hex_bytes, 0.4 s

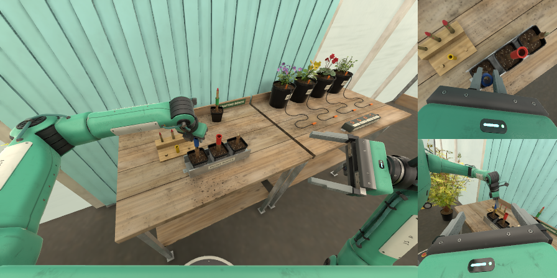R 258 271 221, -94 7 34, 30 -37 88, 110. L -50 431 451, 15 91 39, 93 0 -36, 24. Camera 622, 0 69 72, 100 0 0

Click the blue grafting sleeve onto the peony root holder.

8067F98018008008000007938058F6800800800FED
